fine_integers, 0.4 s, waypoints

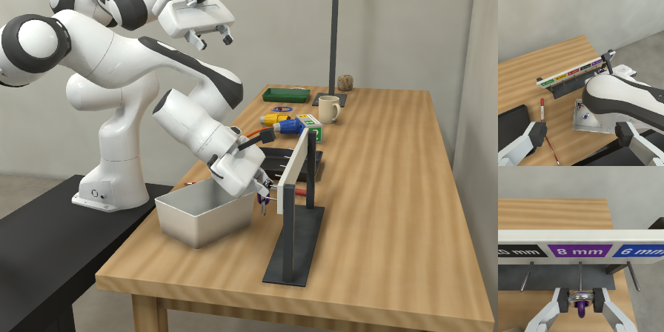R 570 86 172, 78 7 -62, 9 -100 0, 26. L 400 250 446, 66 -24 -71, -34 -94 0, 80. Camera 891 -997 639, -29 89 -35, 95 31 -1
57035,8554,17230,-27907,-1231,-13587,2635,40002,24998,44617,27456,-4802,11339,8000

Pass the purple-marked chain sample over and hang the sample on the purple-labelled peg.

58859,8717,16744,-27874,-1266,-13564,0,40015,25012,44612,27451,-4806,11332,8000
